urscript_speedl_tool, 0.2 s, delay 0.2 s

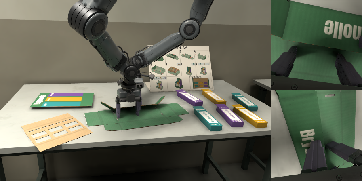R 30 445 1025, 16 86 -49, 28 -52 -81, 0. L -22 466 948, 0 100 0, 95 0 31, 84. Base. Camera 481, 1 34 94, 100 -3 0

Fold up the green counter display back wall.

speedl(in_tool([0.003, -0.023, -0.122, 0.04, -0.01, -0.02]), a=5) # right
rq_move(255) # right
speedl(in_tool([0.000, 0.000, 0.000, 0.00, 0.00, 0.00]), a=5) # left
rq_move(27) # left
set_base([0.000, 0.000, 0.00])
